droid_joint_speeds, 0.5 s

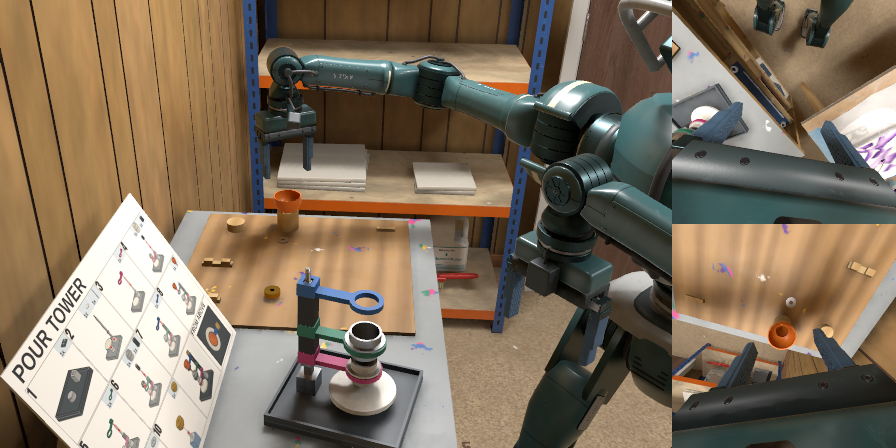R joints 98 95 -88 72 -94 99 -104, 307 -676 160, 0 0 -100, 99 -16 0, 79. L joints 98 18 -82 110 -79 97 -87, 352 6 198, 0 0 -100, 0 100 0, 110. Torso joints 396. Base. Camera 1010 422 754, -53 -70 -49, -80 60 1

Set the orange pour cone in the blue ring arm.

[0.09, 0.05, -0.28, -0.10, 0.04, -0.20, -0.36, 0.28, 0.01, 0.00, -0.01, 0.00, 0.01, -0.01, 0.00, 0.00, -0.002, 0.000, 0.000, 0.000]
